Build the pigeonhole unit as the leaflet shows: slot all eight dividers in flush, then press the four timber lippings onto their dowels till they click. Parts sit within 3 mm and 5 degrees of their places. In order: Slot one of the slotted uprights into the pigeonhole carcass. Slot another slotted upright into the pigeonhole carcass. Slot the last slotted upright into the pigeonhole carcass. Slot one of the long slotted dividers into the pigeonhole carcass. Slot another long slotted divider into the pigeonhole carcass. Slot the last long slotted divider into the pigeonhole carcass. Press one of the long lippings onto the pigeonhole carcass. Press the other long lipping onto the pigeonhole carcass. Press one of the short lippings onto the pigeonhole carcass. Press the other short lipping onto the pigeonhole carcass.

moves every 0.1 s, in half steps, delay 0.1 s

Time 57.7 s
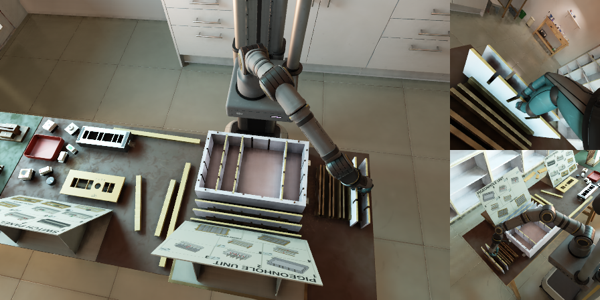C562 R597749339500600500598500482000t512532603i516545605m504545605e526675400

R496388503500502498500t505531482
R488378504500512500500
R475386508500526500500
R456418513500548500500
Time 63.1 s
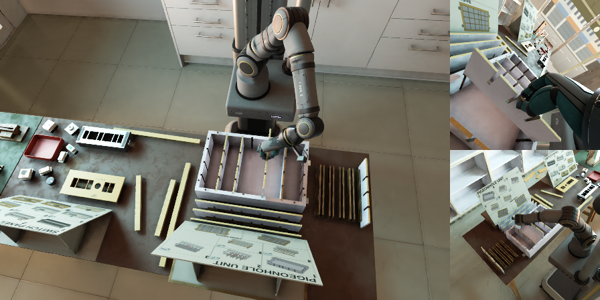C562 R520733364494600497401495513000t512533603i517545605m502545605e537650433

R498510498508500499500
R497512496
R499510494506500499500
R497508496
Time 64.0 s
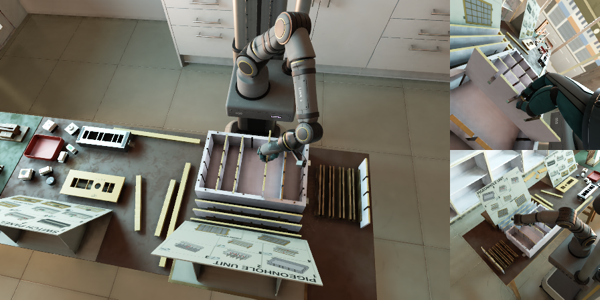C562 R519735364495600502401495513000t512533603i517545605m502545605e539652430

R498514498
R498532498
R498550498
R500560500
R500562500
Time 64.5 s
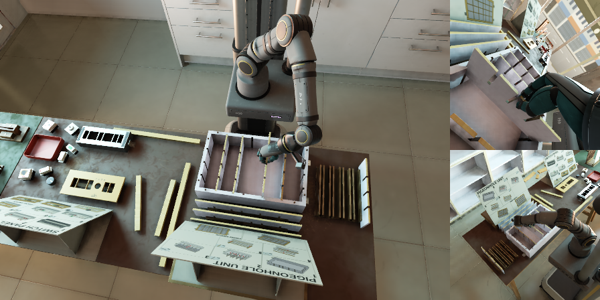C562 R519741364495600502401495513000t512533603i517545605m502545605e541654428

R498558500
R498548500
R498536500
hold
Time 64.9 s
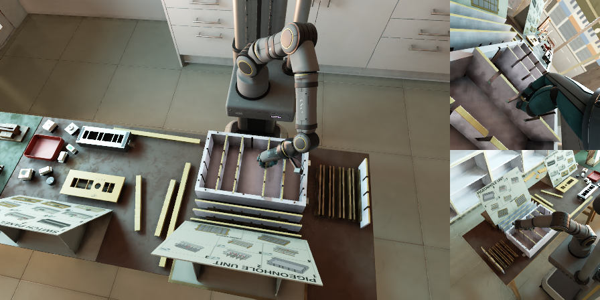C562 R519751364495600502401495513000t512533603i517545605m502545605e544658424

hold
hold
R498500498
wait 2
R498502500t500517493i500488495m502494497
Rt501500500i500499500m500499500
Rt500499500i500501500m500501500
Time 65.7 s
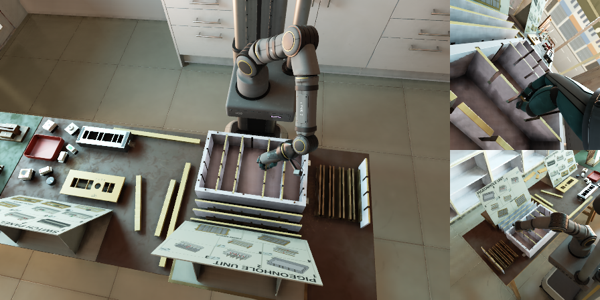C562 R519752364495600502401495513001t512532604i518546605m503545605e544659424

Rt500499500i499501500m499501500
R500500498t499499499i499502499m499502499
R498492498t500498499i499502499m499503499
R498472500t500495500i500505500m500507500
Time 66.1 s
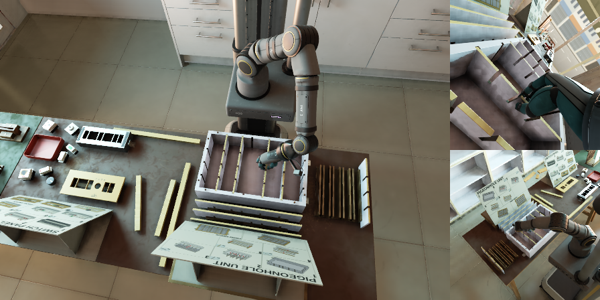C562 R520752364495600502401495513005t512530603i517548605m501547605e544659424

R502446500500496500500t500496501i501505501m501506501
R517424495500480500500m502503501
R539414488500458498500
R568434479500428498500t501500501m501500500
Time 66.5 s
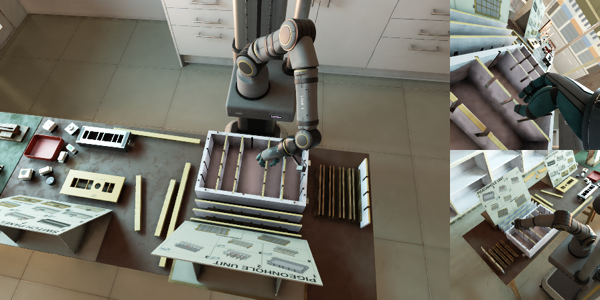C562 R522742363495600502400495503015t512525604i517553605m503553605e541653429

R591464471502404498500
R606488467502388498500
R612498466501382496500
R612500468501380496500
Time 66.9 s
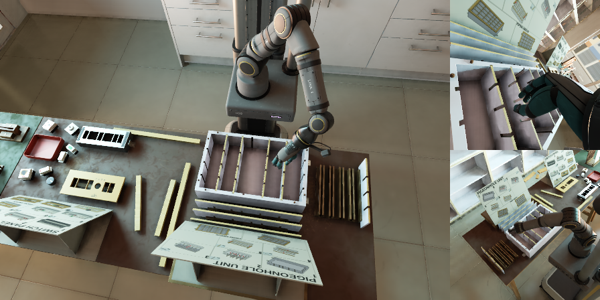C562 R539737358496600500416497446014t513526605i517553605m503553605e538649436

R612500468501380496500
R614500466501380496500
R614500466501380496500
R614500466501380496500
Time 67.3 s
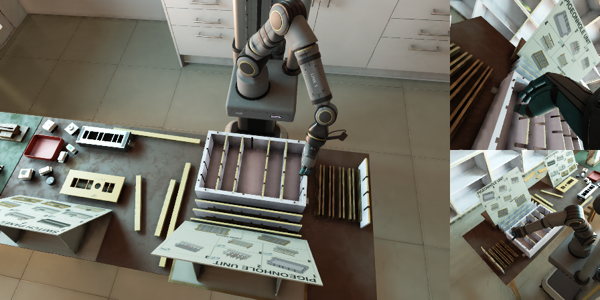C562 R556737353498600500461499408014t513526605i517553605m503553605e535647437

R612502466502380498500
R612502464502380498500
R611500462502380498500
R613498462501380496500
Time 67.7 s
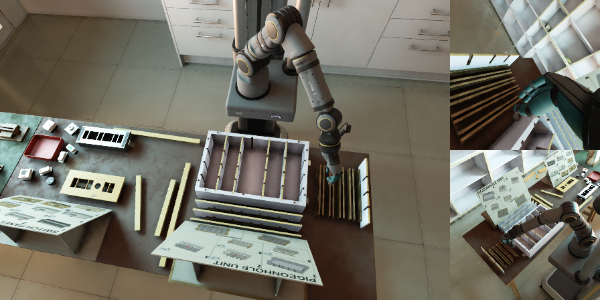C562 R577738347497600501538502407014t513526605i517553605m503553605e530650426

R613494462501380494500
R613490460501380492500
R607492459501384492500
R583510464501406492500
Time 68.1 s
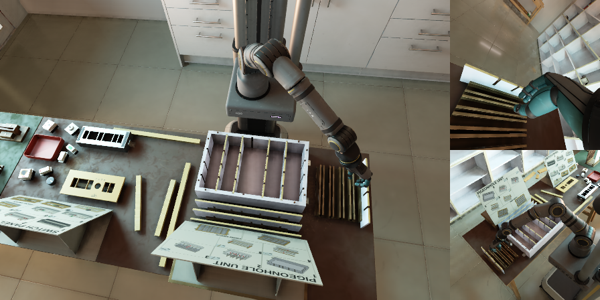C562 R597738342497600500588503453014t513526605i517553605m503553605e522666405

R557532475501432494500
R530532487501462494500
R511520494
R502506500
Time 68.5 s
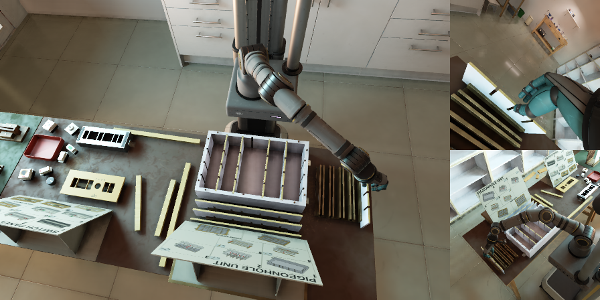C562 R605742338500600500598500482014t513526605i517553605m503553605e526681397

hold
R498500500500500500500
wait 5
R498498502
hold
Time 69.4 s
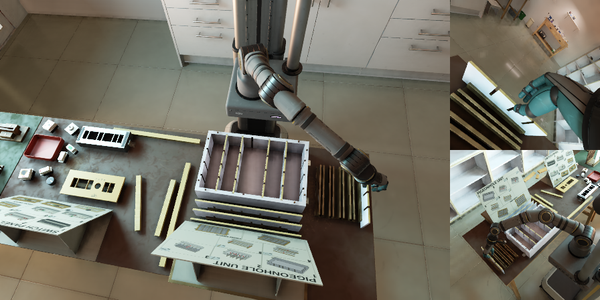C562 R605742338500600500598500482014t513526605i517553605m503553605e526682397

hold
hold
R501514506
R504530510
R502544510
